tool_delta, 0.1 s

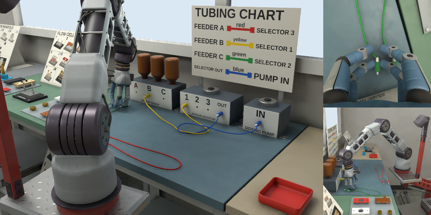R -200 492 1371, -17 98 -9, -46 0 89, 10, tips 18 -14 145, 18 12 145, -18 12 145, -18 -12 145. Base. Camera 512, -1 35 94, 100 3 0

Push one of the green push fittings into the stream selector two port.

R498500506500500500507t500497501i500505502m500505502r500495502 B500500500
